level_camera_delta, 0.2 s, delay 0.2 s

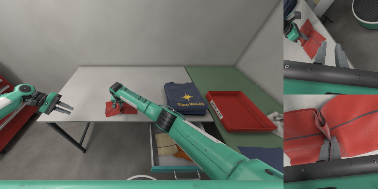R -160 653 526, 0 99 16, -100 0 0, 3. L -418 496 361, 76 64 -4, -56 63 -54, 20. Base. Head 0 45. Camera 1469, 0 71 71, 100 0 0

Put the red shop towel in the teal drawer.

R500479499500500500497 L500500500 B500500500 E500500
